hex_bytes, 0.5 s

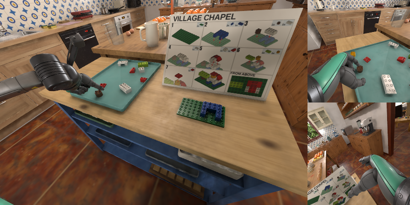R 393 -88 141, -22 54 81, 97 1 26, 96, tips 15 -12 123, 21 106 124, 4 106 125, -13 107 122, -28 104 102. L -266 257 387, 28 82 50, 87 0 -49, 28, tips 15 -17 124, 15 -77 126, 7 -44 74, -10 -40 66, -21 -39 60. Base. Head 16 26. Camera 336, -6 69 72, 100 9 0

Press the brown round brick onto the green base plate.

80080080080080080000080080080080080080080080080080080080080080080074E64F8517FB80E80BB40800800800800800800800800800800800800800800800800800800800800
